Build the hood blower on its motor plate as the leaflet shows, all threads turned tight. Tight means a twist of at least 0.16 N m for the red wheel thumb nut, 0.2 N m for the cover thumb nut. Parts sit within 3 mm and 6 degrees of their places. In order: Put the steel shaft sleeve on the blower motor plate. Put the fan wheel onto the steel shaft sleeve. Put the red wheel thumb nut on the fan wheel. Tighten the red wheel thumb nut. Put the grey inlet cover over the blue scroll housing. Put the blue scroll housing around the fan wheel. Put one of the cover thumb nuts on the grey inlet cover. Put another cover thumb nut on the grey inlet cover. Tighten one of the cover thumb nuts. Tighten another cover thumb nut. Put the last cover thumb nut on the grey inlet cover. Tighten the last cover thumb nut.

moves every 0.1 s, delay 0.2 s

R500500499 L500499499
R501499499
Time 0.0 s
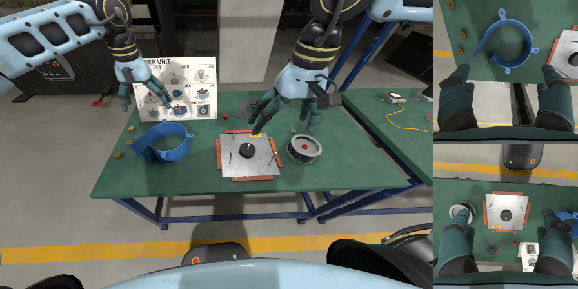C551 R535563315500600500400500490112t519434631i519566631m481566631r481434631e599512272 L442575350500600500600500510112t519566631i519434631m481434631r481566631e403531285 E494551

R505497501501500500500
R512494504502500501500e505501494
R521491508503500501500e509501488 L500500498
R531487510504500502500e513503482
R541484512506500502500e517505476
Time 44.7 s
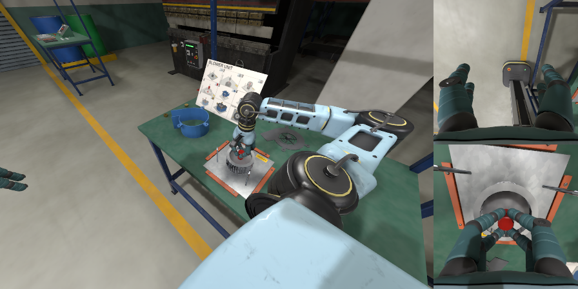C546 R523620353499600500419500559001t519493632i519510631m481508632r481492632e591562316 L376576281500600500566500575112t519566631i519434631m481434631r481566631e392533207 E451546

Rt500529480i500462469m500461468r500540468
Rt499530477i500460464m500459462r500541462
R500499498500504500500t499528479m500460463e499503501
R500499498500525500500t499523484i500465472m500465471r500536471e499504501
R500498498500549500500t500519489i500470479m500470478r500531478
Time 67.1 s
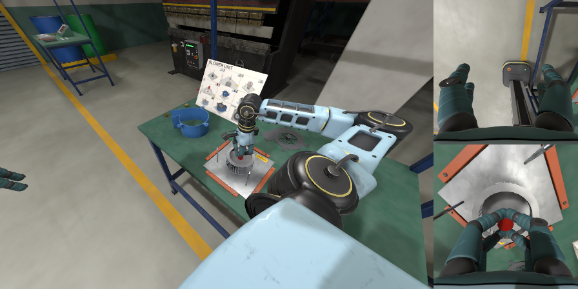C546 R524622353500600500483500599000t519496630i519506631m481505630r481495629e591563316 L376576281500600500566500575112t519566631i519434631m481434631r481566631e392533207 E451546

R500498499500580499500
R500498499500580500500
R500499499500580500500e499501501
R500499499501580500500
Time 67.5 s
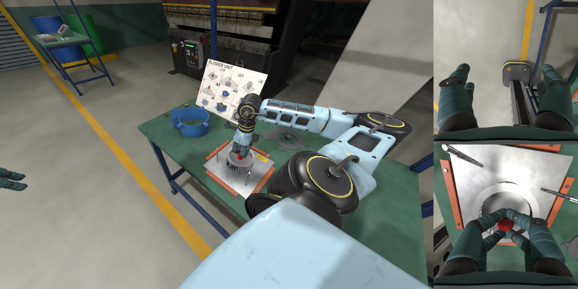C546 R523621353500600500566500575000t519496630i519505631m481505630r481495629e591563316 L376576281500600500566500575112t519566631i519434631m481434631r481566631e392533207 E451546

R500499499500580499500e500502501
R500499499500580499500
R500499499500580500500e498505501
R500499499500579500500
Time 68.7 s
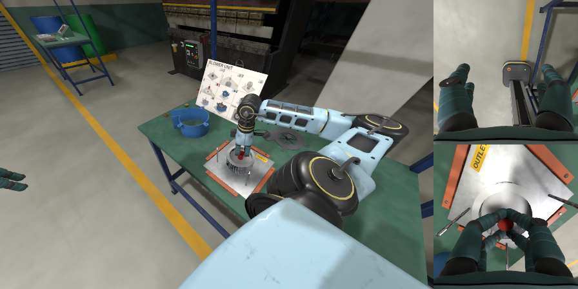C546 R523622353500600500475500403000t519496630i519505631m481505630r481495629e590565316 L376576281500600500566500575112t519566631i519434631m481434631r481566631e392533207 E451546

R501499499500580500500t499526481i500460466m500464468r500536469
R500499499500580500500t499512491i500476484m500479485r500521486e500504500
R500499499500566500500t499495500i500500498m500501499r500499499
R501498499500542500500t499489501i500509500m500510501r500490501
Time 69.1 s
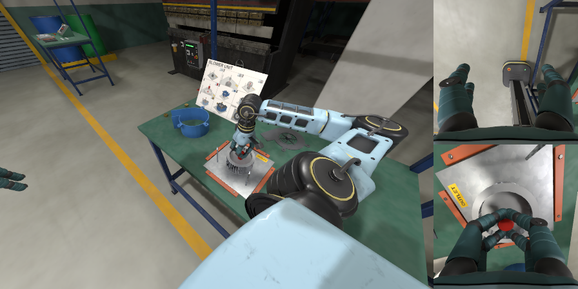C546 R524622353499600500405499469000t519496630i519506631m481505630r481495629e591565315 L376576281500600500566500575112t519566631i519434631m481434631r481566631e393533207 E451546

R501498499500521500500i500510501r500490502
Rt500492501i500510501m500508501r500490502
Ri500508501m500506501r500493502
Rt500499500i500503500m500502500r500498500
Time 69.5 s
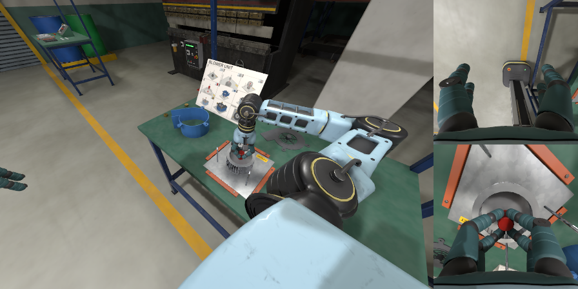C546 R524621353499600500401500515007t519488630i519510630m481511630r481490630e591566315 L376576281500600500566500575112t519566631i519434631m481434631r481566631e392533207 E451546

Ri500500501
R500500498500496500500i500498500r500501500
R500499498500476500500
R500499498500453500500e500499501
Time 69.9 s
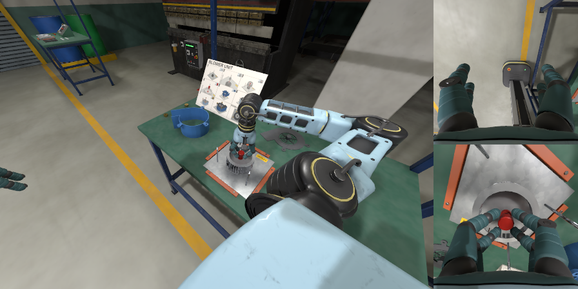C546 R524621353499600500402499517016t519484631i519517631m481515631r481484631e591566315 L376576281500600500566500575112t519566631i519434631m481434631r481566631e392533207 E451546

R500499499500435500500
R500499499500427500500e499499502
R500499499500424500500
R500500499500423500500e499499502
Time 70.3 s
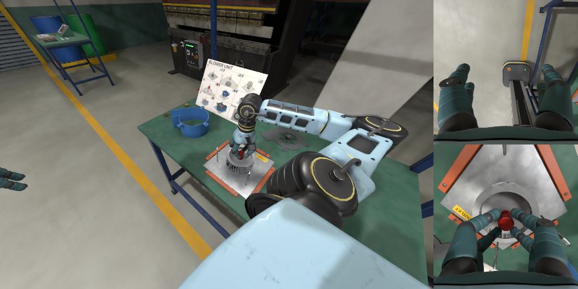C546 R524621353499600500403499477015t518484631i519515631m481515631r481485631e591565315 L376576281500600500566500575112t519566631i519434631m481434631r481566631e392533207 E451546

R500500498501423500500
R500499499501423500500e499501501
R501499498500423500500
R500499499500423500500
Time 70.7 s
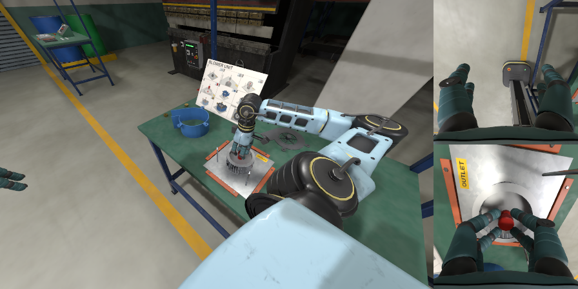C546 R523622353500600500463500407015t518484631i519515631m481515631r481485631e590565316 L376576281500600500566500575112t519566631i519434631m481434631r481566631e392533207 E451546

R500499498500423500500e501498500
R500499499500422500500
R500499499500422500500
R500499499500423500500e500499501
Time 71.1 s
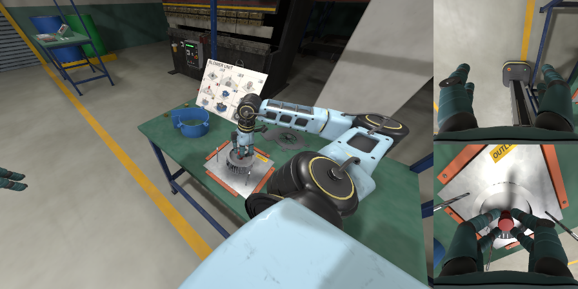C546 R523621353500600500547500412015t518484631i519515631m481515631r481485631e590564316 L376576281500600500566500575112t519566631i519434631m481434631r481566631e392533207 E451546

R500499498500423501500
R500499498500423501500
R501499499500423501500e501500499
R501499499500423500500
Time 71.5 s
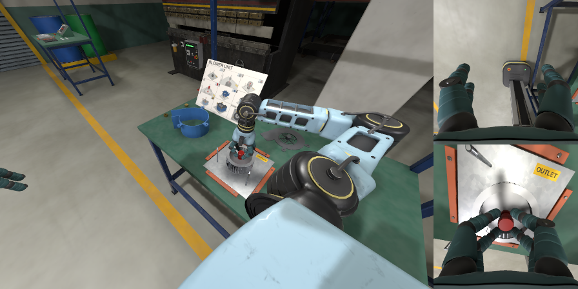C546 R523621353500600500598500478015t518484631i519515631m481515631r481485631e591563316 L376576281500600500566500575112t519566631i519434631m481434631r481566631e392533207 E451546

R500499499500423500500
R500500499500422500500e500499501
R500500499500422501500
R500499499500423501500
